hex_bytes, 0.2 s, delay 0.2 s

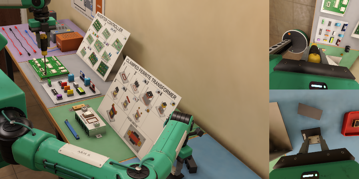R 196 885 994, 0 100 0, 60 1 -80, 37. L -381 629 1501, 0 100 -1, 86 0 50, 31. Camera 922, 3 49 87, 100 -6 0

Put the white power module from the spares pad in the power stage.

70A68662F7FF80563DC0A800800800800800800FFF
